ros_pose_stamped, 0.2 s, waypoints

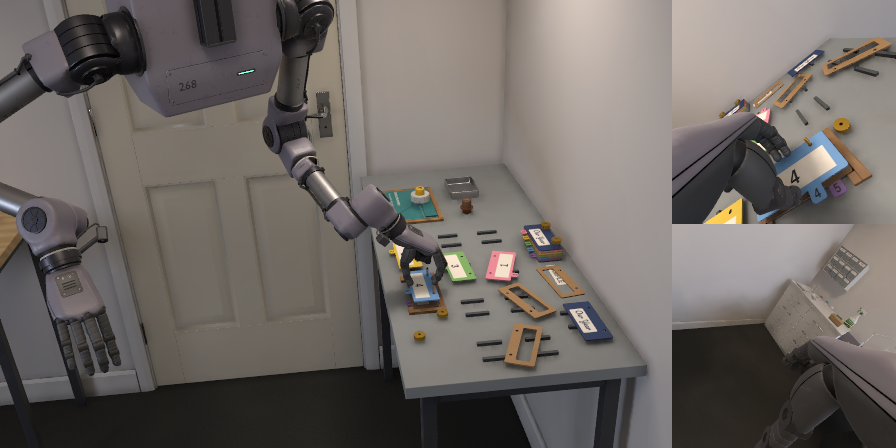R 304 -370 1028, 0 0 -100, 100 0 0, 96, tips 15 -12 123, 26 105 124, 5 106 125, -16 106 122, -40 102 103. L 233 359 839, 0 0 -100, -47 -89 0, 41, tips 14 -19 125, 23 -74 125, 5 -76 126, -12 -42 56, -28 -40 51. Base. Camera 1374 -513 1709, -78 45 -45, 53 84 -8
right_pose: {position: {x: 0.3041, y: -0.3701, z: 1.0282}, orientation: {x: 0.707, y: 0.707, z: 0.000, w: 0.000}}
right_gripper: {position: 0.0960}
right_thumb: {thumb_x: 0.0150, thumb_y: -0.0121, thumb_z: 0.1231}
right_index: {index_x: 0.0259, index_y: 0.1054, index_z: 0.1244}
right_middle: {middle_x: 0.0050, middle_y: 0.1063, middle_z: 0.1253}
right_ring: {ring_x: -0.0161, ring_y: 0.1062, ring_z: 0.1217}
right_little: {little_x: -0.0397, little_y: 0.1020, little_z: 0.1032}
left_pose: {position: {x: 0.2332, y: 0.3591, z: 0.8388}, orientation: {x: 0.971, y: -0.240, z: 0.001, w: 0.001}}
left_gripper: {position: 0.0410}
left_thumb: {thumb_x: 0.0141, thumb_y: -0.0190, thumb_z: 0.1245}
left_index: {index_x: 0.0229, index_y: -0.0736, index_z: 0.1251}
left_middle: {middle_x: 0.0050, middle_y: -0.0763, middle_z: 0.1256}
left_ring: {ring_x: -0.0117, ring_y: -0.0424, ring_z: 0.0562}
left_little: {little_x: -0.0276, little_y: -0.0395, little_z: 0.0513}
base: {forward: 0.0000, left: 0.0000, turn_left: 0.000}

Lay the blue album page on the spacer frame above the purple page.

right_pose: {position: {x: 0.3042, y: -0.3701, z: 1.0282}, orientation: {x: 0.707, y: 0.707, z: 0.000, w: 0.000}}
left_pose: {position: {x: 0.2335, y: 0.3595, z: 0.8270}, orientation: {x: 0.971, y: -0.240, z: 0.002, w: 0.002}}
left_gripper: {position: 0.0262}
left_thumb: {thumb_x: 0.0163, thumb_y: -0.0360, thumb_z: 0.1213}
left_index: {index_x: 0.0219, index_y: -0.0658, index_z: 0.1235}
left_middle: {middle_x: 0.0050, middle_y: -0.0682, middle_z: 0.1229}
left_ring: {ring_x: -0.0116, ring_y: -0.0424, ring_z: 0.0561}
left_little: {little_x: -0.0274, little_y: -0.0396, little_z: 0.0512}
base: {forward: -0.0003, left: 0.0000, turn_left: 0.000}
